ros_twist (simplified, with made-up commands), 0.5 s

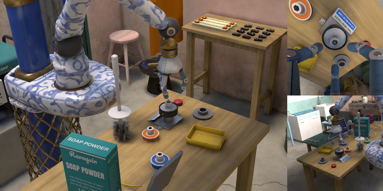R 438 128 968, 0 1 -100, -12 99 1, 56, tips 0 -36 146, 31 18 146, -31 18 147. Base. Camera 1116 -973 1715, -51 70 -51, 82 57 -5

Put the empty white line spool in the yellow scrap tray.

twist: {linear: {x: -0.008, y: -0.008, z: -0.012}, angular: {x: 0.00, y: 0.00, z: 0.00}}
gripper: {position: 0.054}
thumb: {thumb_x: 0.000, thumb_y: 0.004, thumb_z: -0.001}
index: {index_x: -0.004, index_y: -0.002, index_z: 0.000}
middle: {middle_x: 0.005, middle_y: -0.004, middle_z: -0.001}
cmd_vel: {linear: {x: 0.000, y: 0.000}, angular: {z: 0.000}}
